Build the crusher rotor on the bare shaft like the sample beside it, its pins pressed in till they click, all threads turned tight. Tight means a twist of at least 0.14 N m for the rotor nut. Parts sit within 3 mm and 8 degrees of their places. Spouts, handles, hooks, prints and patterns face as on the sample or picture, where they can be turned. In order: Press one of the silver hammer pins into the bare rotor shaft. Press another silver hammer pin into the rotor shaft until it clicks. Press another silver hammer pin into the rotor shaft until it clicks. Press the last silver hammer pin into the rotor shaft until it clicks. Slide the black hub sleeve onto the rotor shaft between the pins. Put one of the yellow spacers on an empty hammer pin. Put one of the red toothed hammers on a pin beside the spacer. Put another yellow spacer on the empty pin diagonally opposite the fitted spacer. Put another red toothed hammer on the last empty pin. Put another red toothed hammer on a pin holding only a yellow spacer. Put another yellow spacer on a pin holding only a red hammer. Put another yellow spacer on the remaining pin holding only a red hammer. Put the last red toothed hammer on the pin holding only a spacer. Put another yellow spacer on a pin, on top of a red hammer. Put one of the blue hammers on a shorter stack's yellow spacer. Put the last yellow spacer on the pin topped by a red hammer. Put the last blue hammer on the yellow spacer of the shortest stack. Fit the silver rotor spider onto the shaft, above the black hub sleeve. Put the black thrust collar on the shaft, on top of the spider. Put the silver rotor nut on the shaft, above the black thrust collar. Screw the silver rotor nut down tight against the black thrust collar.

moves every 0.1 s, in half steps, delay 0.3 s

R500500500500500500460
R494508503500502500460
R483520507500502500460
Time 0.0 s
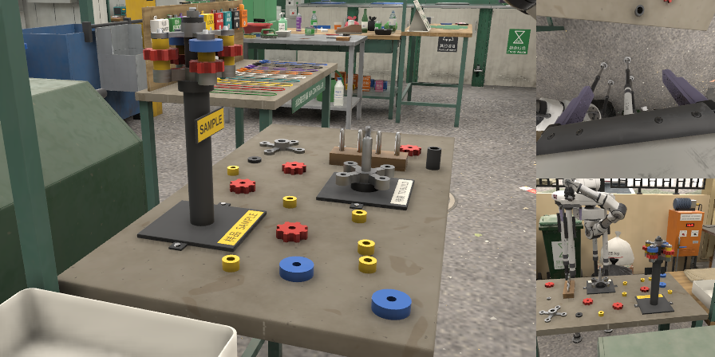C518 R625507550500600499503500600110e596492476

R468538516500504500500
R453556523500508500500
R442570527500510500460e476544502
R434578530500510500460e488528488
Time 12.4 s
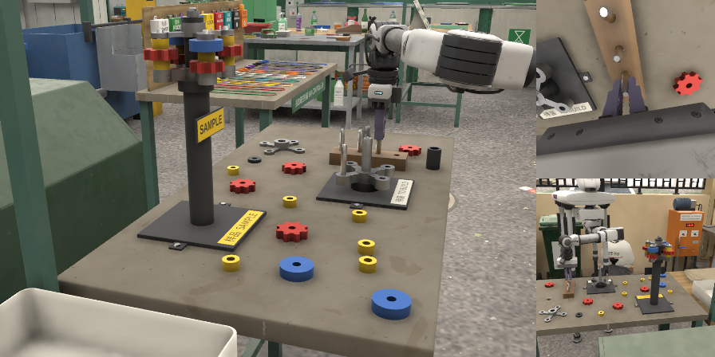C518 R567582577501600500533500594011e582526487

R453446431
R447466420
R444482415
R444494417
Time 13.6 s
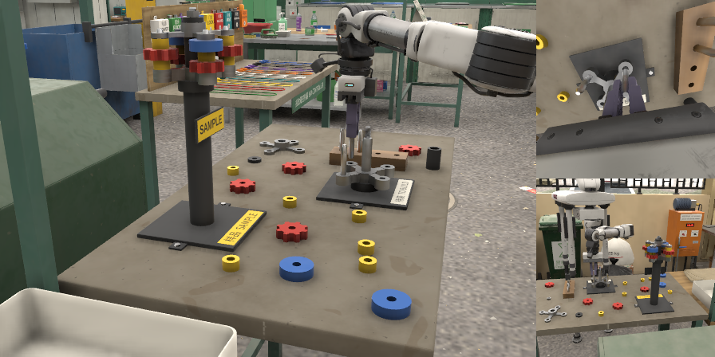C518 R546575546501600500533500594011e587523465

R500506500
R500514500
R500518500
R500518500
R500520500
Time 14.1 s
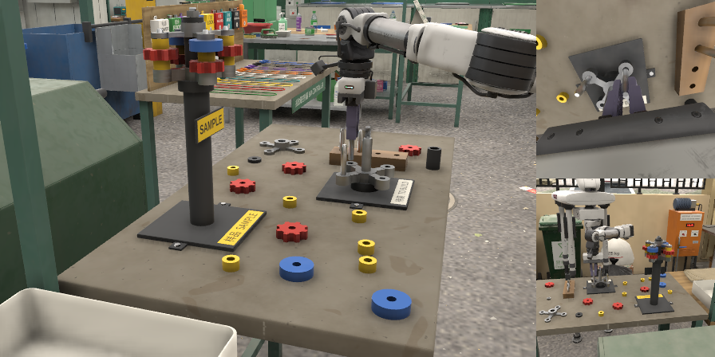C518 R546575546501600500533500594011e587524465

R500522498
R498526498
R498528498
R498530498
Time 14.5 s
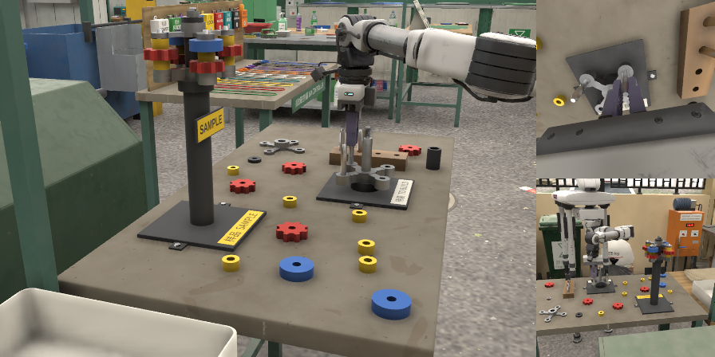C518 R546579546501600500533500594011e586525465

hold
R500524498
hold
hold
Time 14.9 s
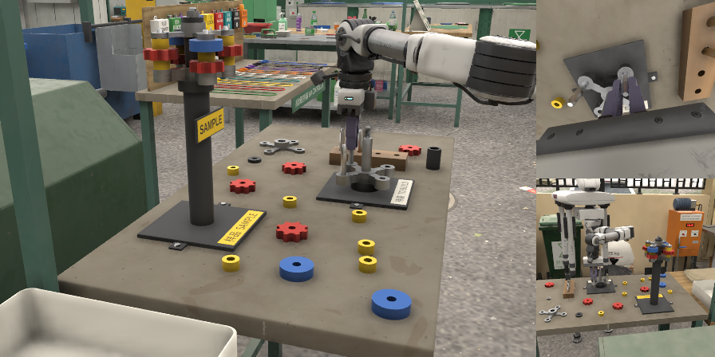C518 R546580546500600500533500594011e586527465

R498518498
R498512498
R500506498
R500500498
R500498498
hold
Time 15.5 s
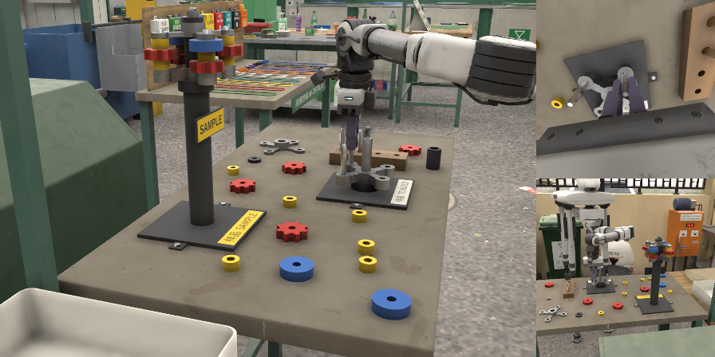C518 R546580546501600500533500594011e586527465

hold
R500498500500500500510
R500498500500500500508
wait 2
R500500500
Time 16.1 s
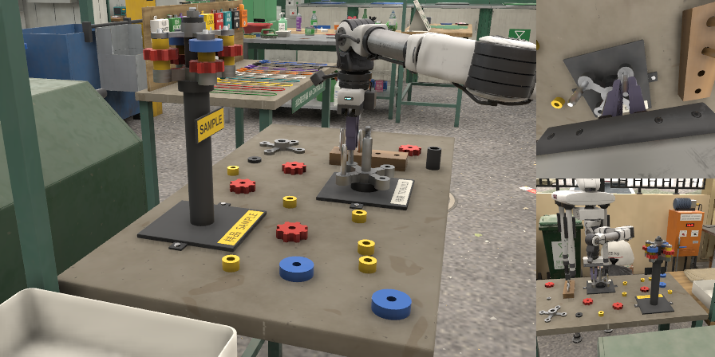C518 R546580546501600500533499594011e586526465

hold
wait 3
R500486500500500500515
R500468500
R503442504
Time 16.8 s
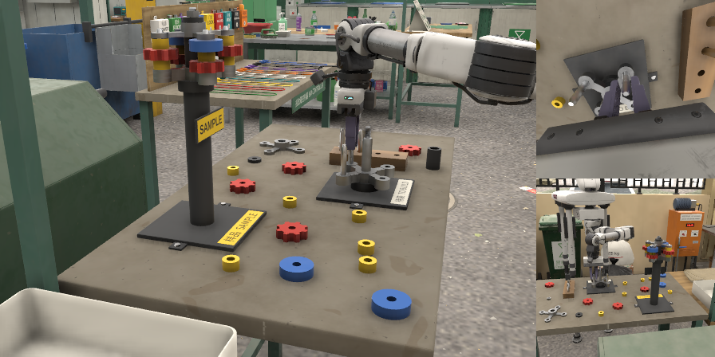C518 R545580546501600500533500594019e586526465

R510426510
R523428528
R537444548
R547472569
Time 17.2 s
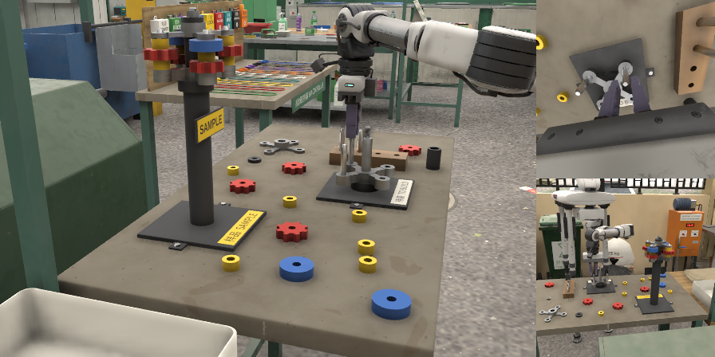C518 R546572546501600500533499594019e587523465

R548496583
R533508593
R516512597
R503530591
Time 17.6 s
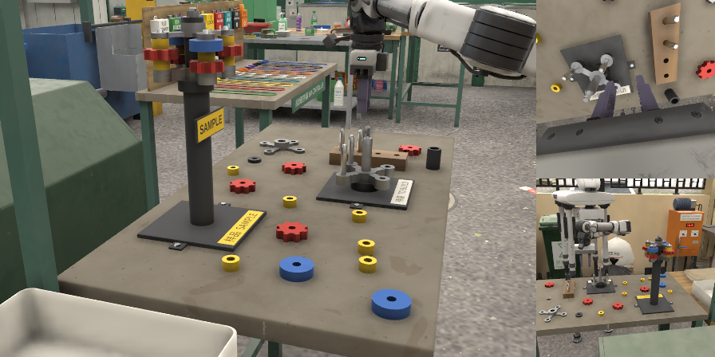C518 R554562557501600500533500594034e586517472

R498548576
R497558547
R496554521500500500500
R499532504
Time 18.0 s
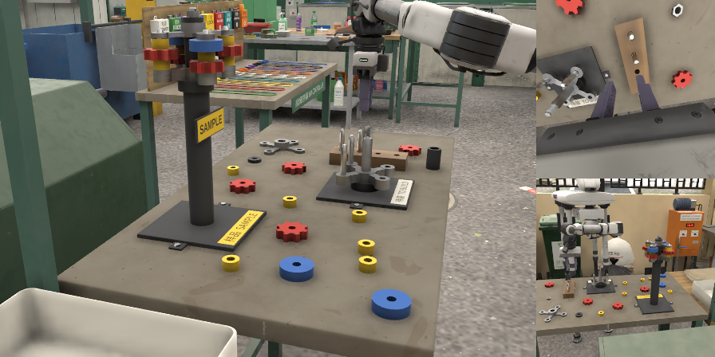C518 R557567576501600500533500594034e583517488

R500512500
hold
hold
R500518500
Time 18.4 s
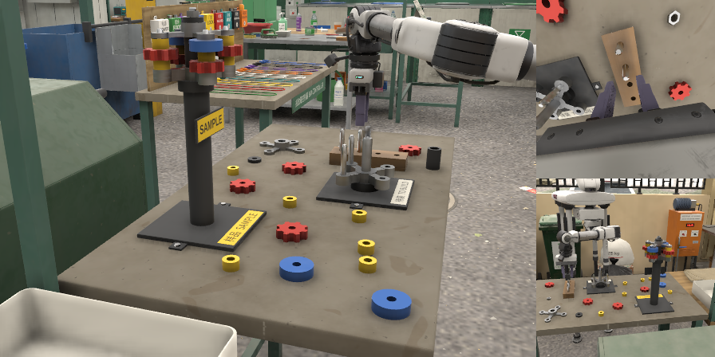C518 R557575581501600500533500594034e582522494

R498536500
R498548500
R500548500500500500473
R502534500
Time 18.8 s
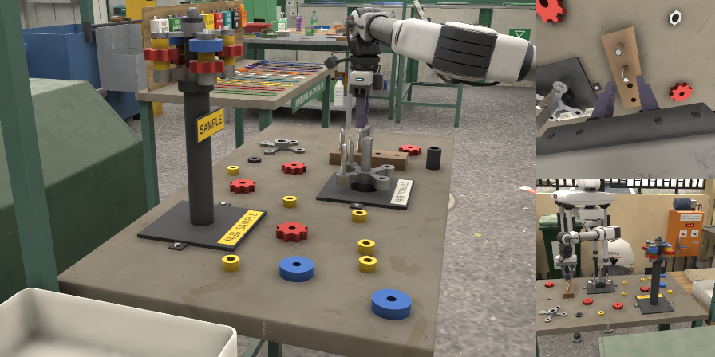C518 R557578581501600500533500594034e582523494

R500516500
hold
hold
R500502500500500500488
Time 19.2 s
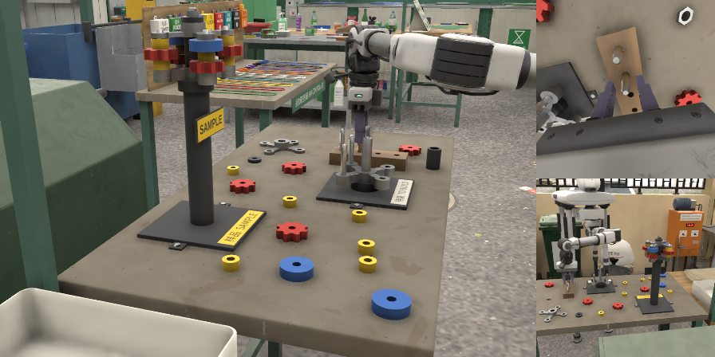C518 R557586581501600500533500594031e581528493

hold
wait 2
R500486500
R500468500
R500448498
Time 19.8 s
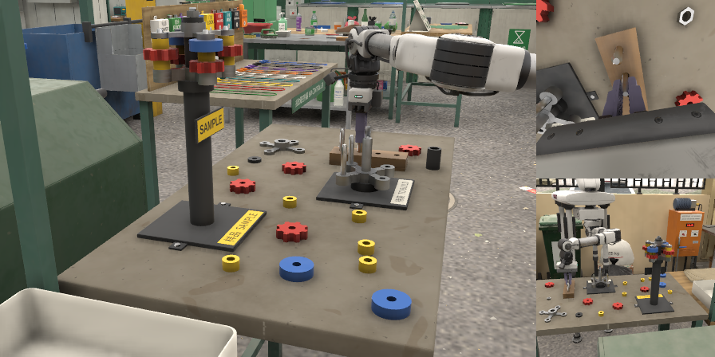C518 R557586581501600500533500594011e581528493

R502436489
R508434464
R513440437
R517456414
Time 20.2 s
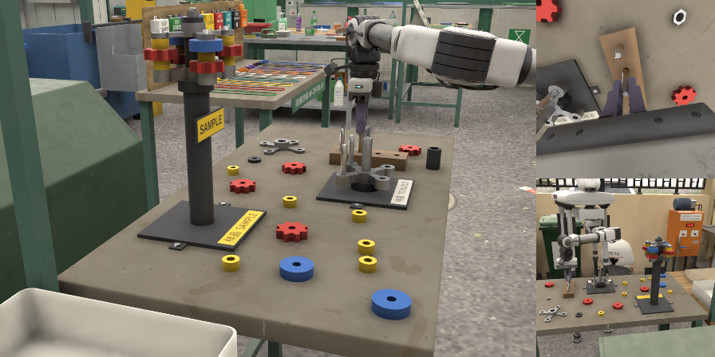C518 R557579580501600500533500594011e581525493

R519476403
R520492397
R519500395
R518510399
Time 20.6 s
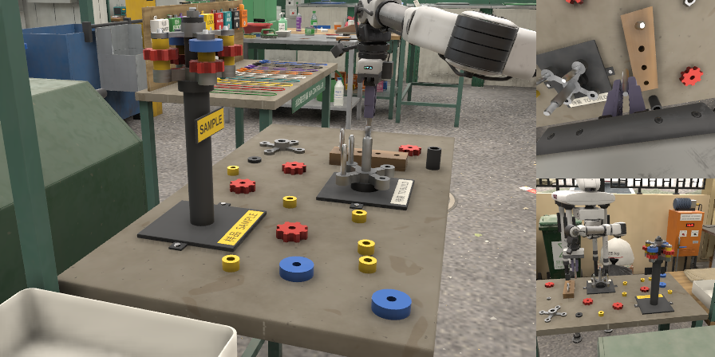C518 R559568566501600500533500594011e584519482

R516522412
R511534439
R506536468
R502524489
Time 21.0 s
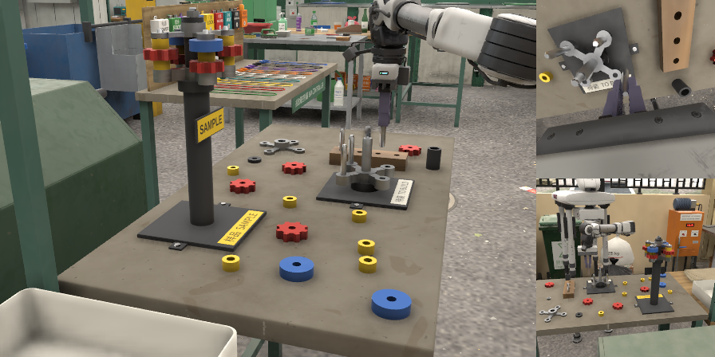C518 R563569545501600500533500594011e589519461

R500510498
hold
hold
R500506500
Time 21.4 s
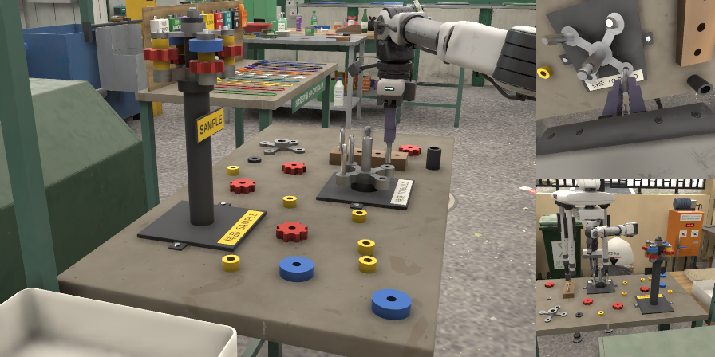C518 R564575539501600500533500594011e592522453

R502512500
R502518500
R500518500
R500520500
R500522500
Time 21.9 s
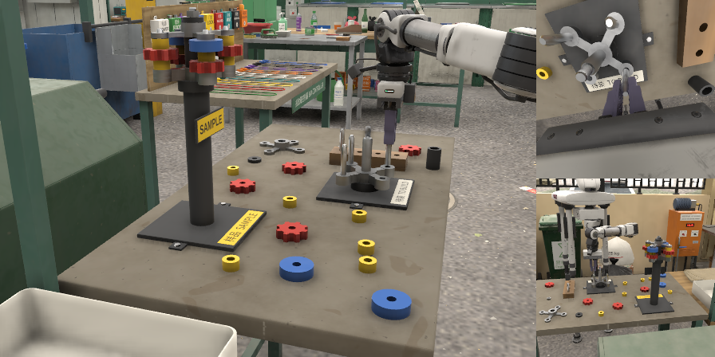C518 R564576539501600500533500594011e592523453

R500526500
R500528500
R500528500
R500524498
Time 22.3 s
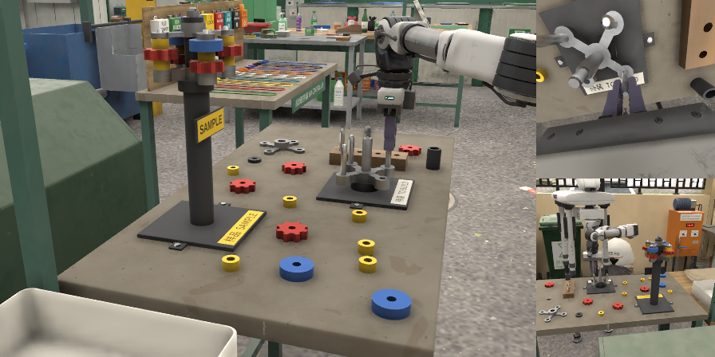C518 R564579539501600500533499594011e592525453

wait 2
R500518498
R500512498
R500504498
R500498498
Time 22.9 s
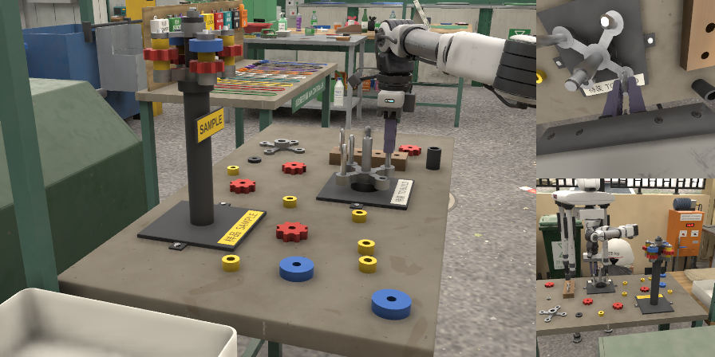C518 R564580539501600500533500594011e592525453

hold
hold
R500498500500500500510
R500498500500500500508
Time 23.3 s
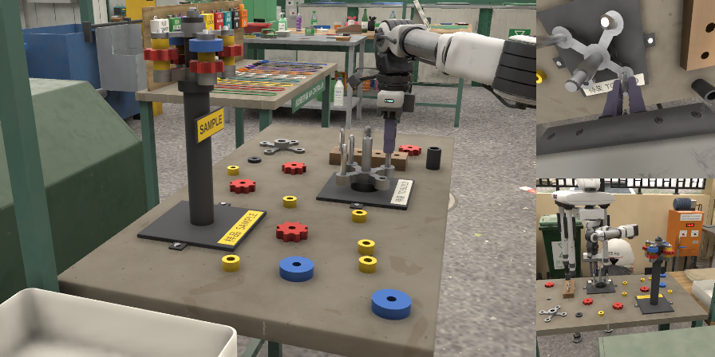C518 R564580539501600500533499594011e592525453

hold
hold
hold
hold
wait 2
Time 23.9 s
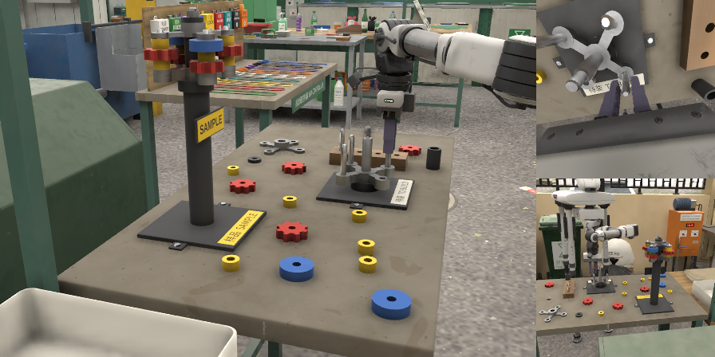C518 R564580539501600500533499594019e592525452

R500484500498500500515
R500464500
R495436507
R485422517
R467436541
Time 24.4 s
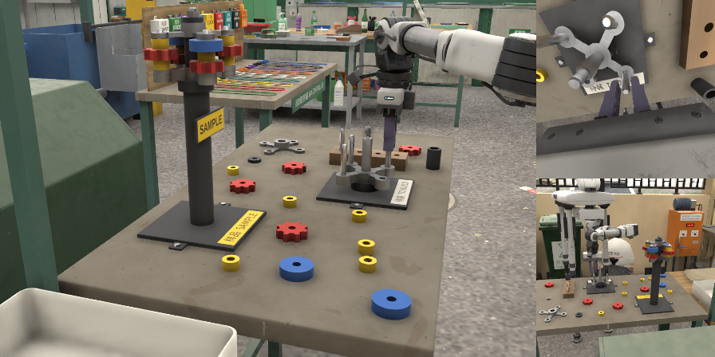C518 R564578539501600499533500594020e592524453

R452464562
R443496580
R443514588
R452524594
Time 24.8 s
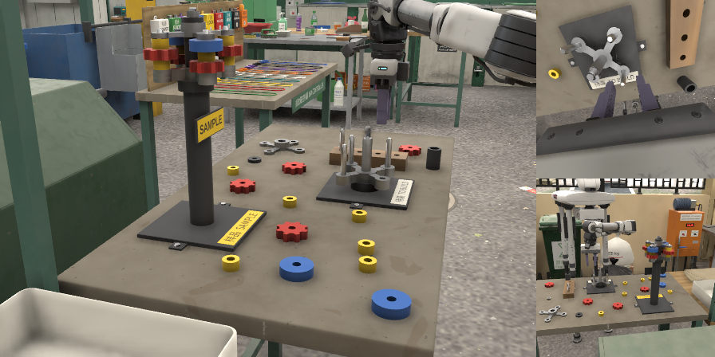C518 R560565545501600499533500594034e591518458

R464526600
R476530604
R486532600
R492534581
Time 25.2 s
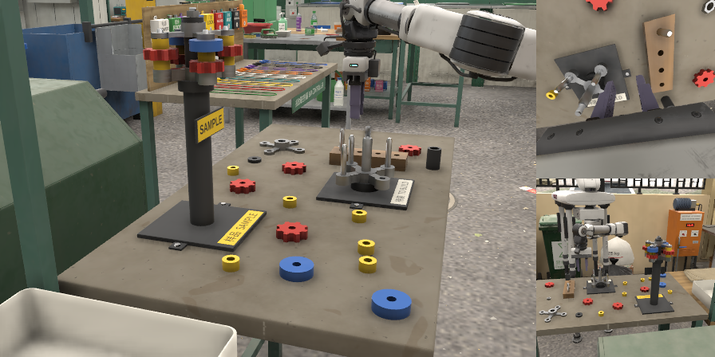C518 R549567563502600499533500594034e584518478

R496534556
R497524527
hold
R500502500
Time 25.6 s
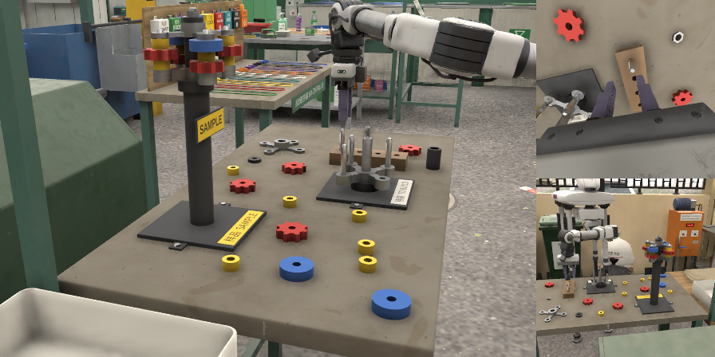C518 R546573582501600499533501594034e582522498

hold
R500504500
R498518500
R498536500
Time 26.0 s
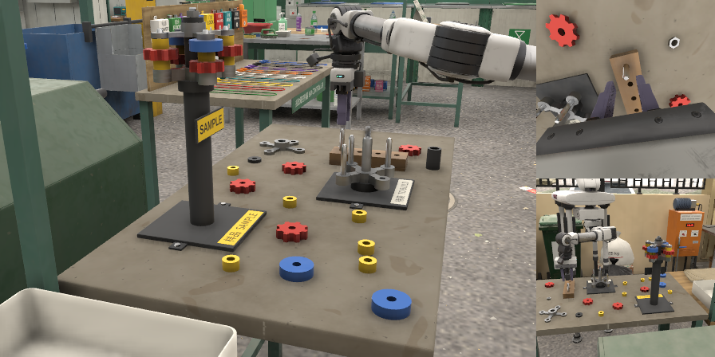C518 R546575584501600499533500594034e582523501

R498548500
R500548500502500500473
R500534500
R500518500
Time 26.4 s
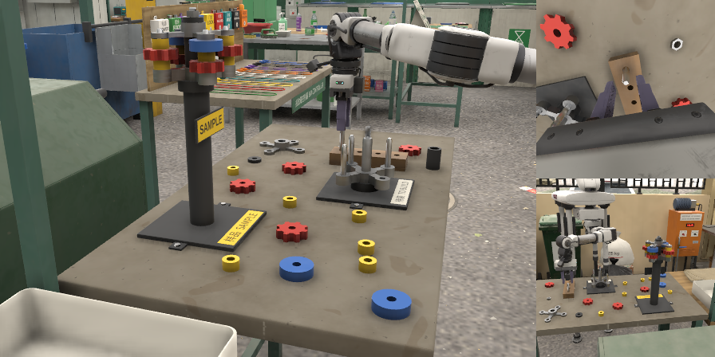C518 R546580584501600499533500594034e582525501

hold
hold
R500498500500500500478
hold
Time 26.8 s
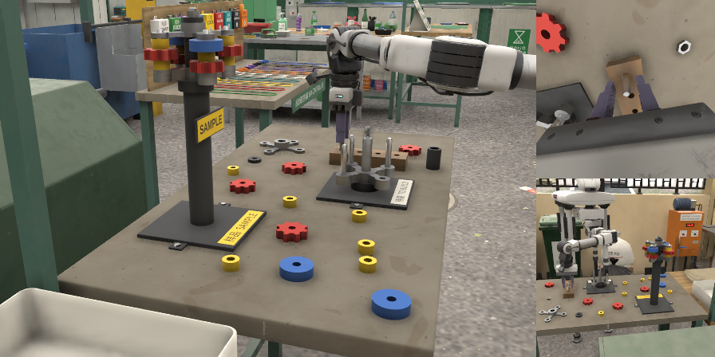C518 R546587584501600500533499594030e581529500

hold
hold
R500484500
R500464500
R503442495
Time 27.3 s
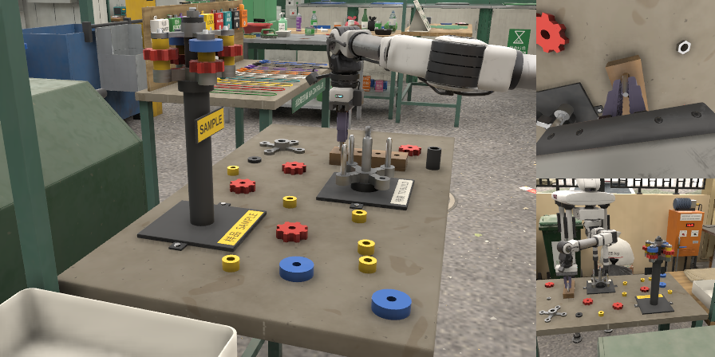C518 R546586584501600500533500594011e581529500

R510430488
R524424467
R542428441
R555442421
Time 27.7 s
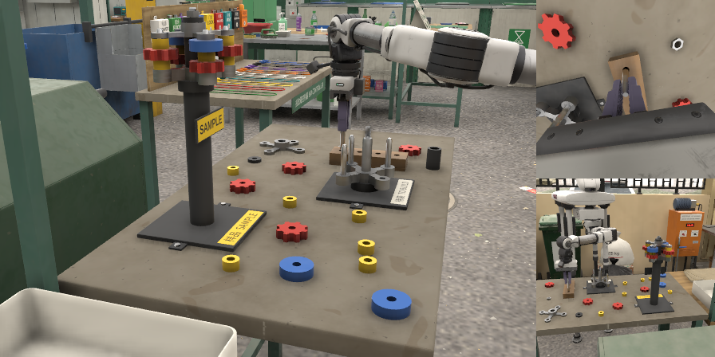C518 R546578584501600500533500594011e581526500

R559460412
R554470405
R544472398
R529472391
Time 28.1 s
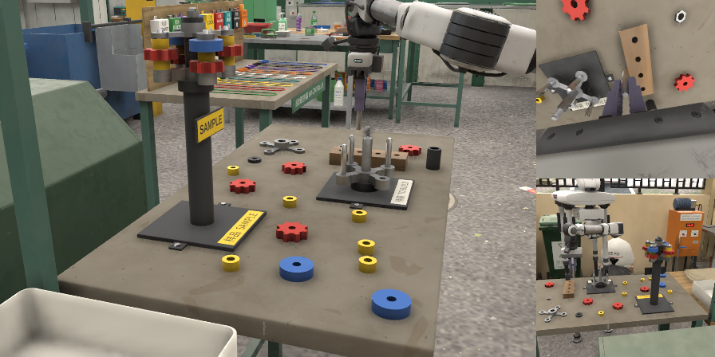C518 R555565571500600500533500594011e583518488

R514474388
R496476389
R484480389
R476500393
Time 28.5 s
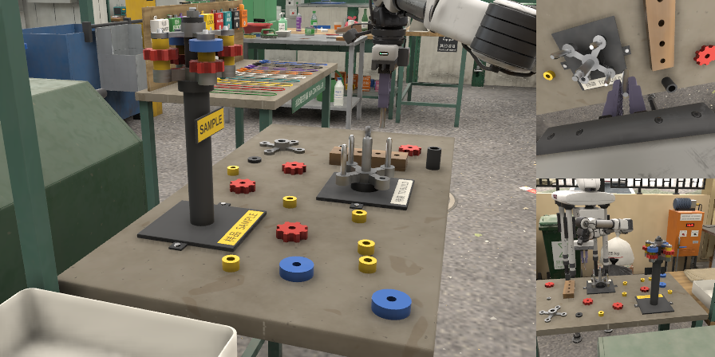C518 R563559550500600500533499594011e589515466

R476526405
R484562434
R491586463498500500500
R496582487
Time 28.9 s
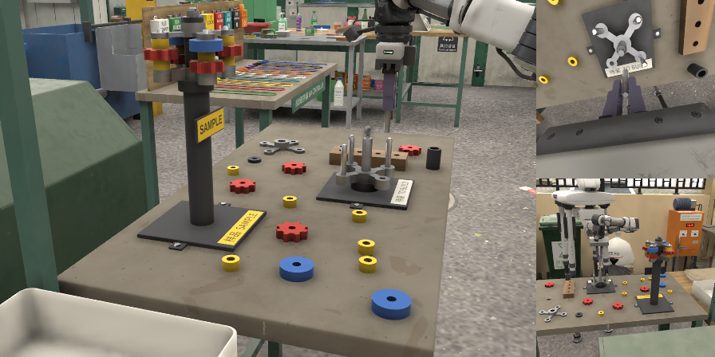C518 R560557527501600501533499594011e597515448

R500560498
R500532500
hold
R500500500
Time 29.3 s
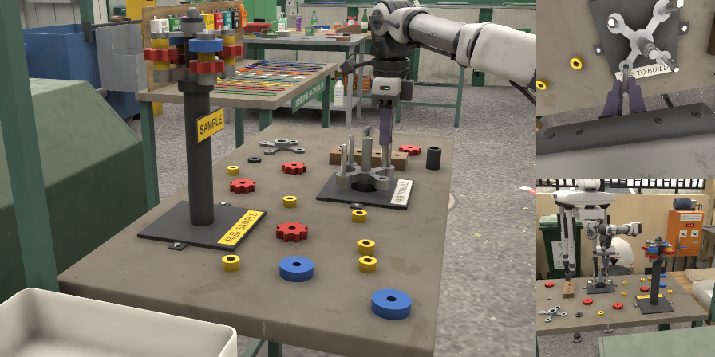C518 R558572520501600500533500594011e600524441

hold
R500500500
R500506500
R498514502
R500518502
R500518500
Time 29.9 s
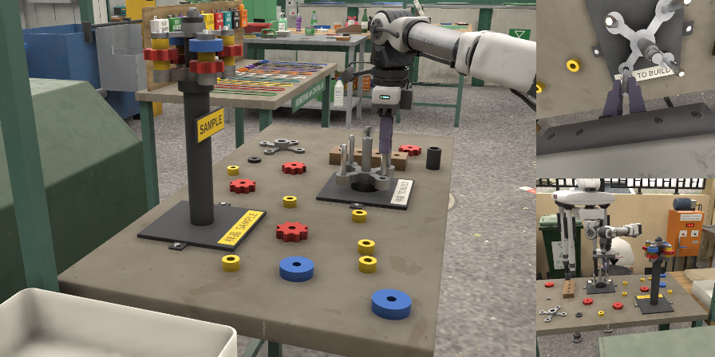C518 R558575520501600500533500594011e600526440

R500518500
R500520500
R500524500
R500528500
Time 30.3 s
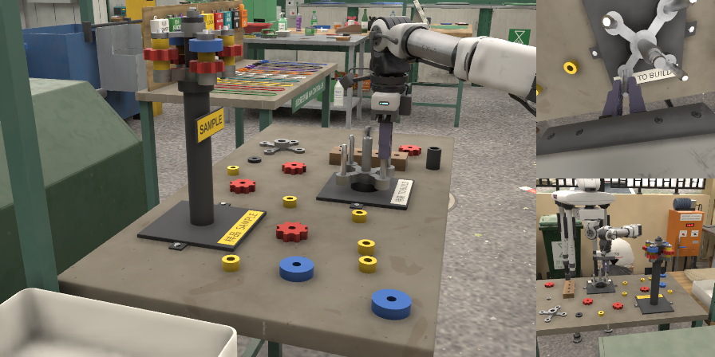C518 R558578521501600500533500594011e599527440

R500528500
R500522500
hold
hold
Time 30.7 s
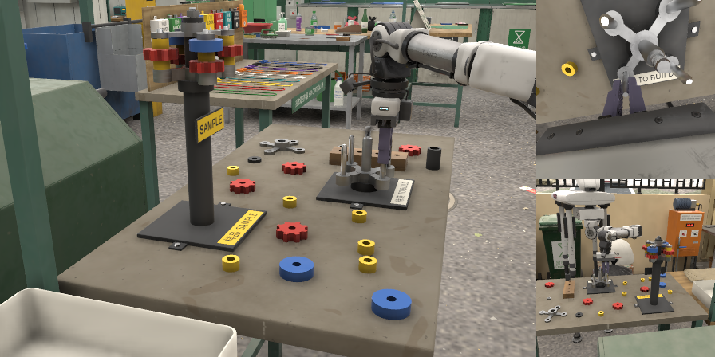C518 R558581521500600500533500594011e599529440

R500510500
R500500500
R500498500
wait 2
R500498500500500500510
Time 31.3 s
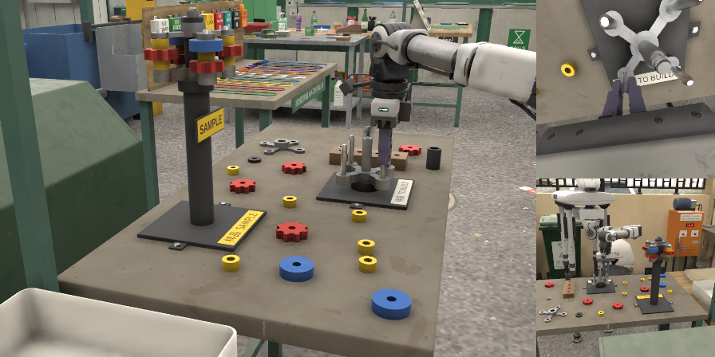C518 R558581521501600500533500594011e599529440

R500498500500500500508
hold
hold
hold
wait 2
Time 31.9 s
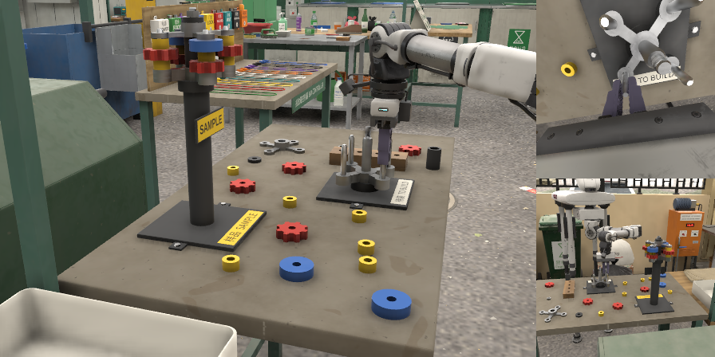C518 R558581521501600500533500594012e599529440

hold
R502484500500500500533
R502462500
R500434500
R503416506
